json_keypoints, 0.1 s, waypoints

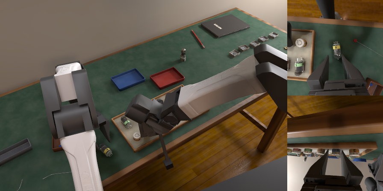R 422 72 19, 73 -7 -68, 10 100 0, 39. L 427 233 20, -34 -13 -93, -37 93 1, 40. Camera -59 261 686, 67 -24 -70, -36 -93 -3
{"right": {"points": [334.3, 80.4, 100.6, 418.9, 42.2, 19.0, 424.7, 101.3, 18.9]}, "left": {"points": [467.5, 248.4, 131.6, 416.3, 261.1, 19.8, 438.2, 205.4, 19.4]}}

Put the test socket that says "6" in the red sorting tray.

{"right": {"points": [334.5, 80.2, 101.1, 418.9, 45.3, 18.8, 424.2, 98.5, 19.1]}, "left": {"points": [469.5, 248.8, 129.6, 416.3, 260.6, 18.6, 438.3, 204.8, 18.3]}}
